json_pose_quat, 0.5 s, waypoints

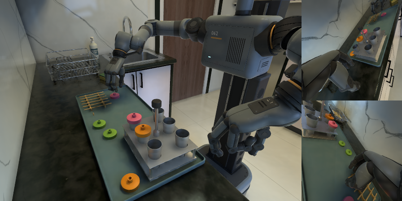R 567 -238 101, 1 0 -100, 87 49 1, 31, tips 17 23 123, 26 70 124, 6 70 124, -13 40 67. L 547 336 156, 0 -1 -100, -76 66 -1, 54, tips 17 -11 124, 27 -82 125, 6 -82 124, -13 -40 67. Base. Camera 851 462 428, -49 -73 -48, -82 57 -2
{"right": {"position": [0.567, -0.238, 0.101], "rotation": [0.006, 0.507, 0.862, 0.002], "gripper": 0.031, "thumb": [0.017, 0.023, 0.123], "index": [0.026, 0.070, 0.124], "middle": [0.006, 0.070, 0.124], "ring": [-0.013, 0.040, 0.067]}, "left": {"position": [0.547, 0.336, 0.156], "rotation": [0.004, 0.415, -0.910, 0.005], "gripper": 0.054, "thumb": [0.017, -0.011, 0.124], "index": [0.027, -0.082, 0.125], "middle": [0.006, -0.082, 0.124], "ring": [-0.013, -0.040, 0.067]}, "base": [0.000, 0.000, 0.000]}

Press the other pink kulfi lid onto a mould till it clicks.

{"right": {"position": [0.550, -0.322, 0.061], "rotation": [0.006, 0.539, 0.842, -0.001], "index": [0.025, 0.070, 0.124], "middle": [0.006, 0.071, 0.124], "ring": [-0.013, 0.040, 0.066]}, "left": {"ring": [-0.013, -0.040, 0.066]}}
